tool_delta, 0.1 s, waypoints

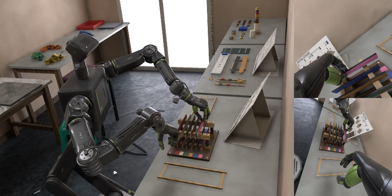R -16 838 1160, -11 99 -1, 77 9 63, 35, tips 15 22 124, 24 72 125, 6 71 125, -10 40 66, -22 39 60. L 193 887 1428, 17 98 -6, -91 18 37, 0, tips 15 -38 124, 24 -52 126, 6 -53 125, -10 -42 56, -22 -42 51. Base. Camera 1051, -6 45 89, 99 13 0

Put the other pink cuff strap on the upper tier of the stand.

R493460515495497474499t500499500i500499500m500499500r499500500l500500499 L491495510484500501500t501489496i498506497m500505497r501501501l501501501 B500500500
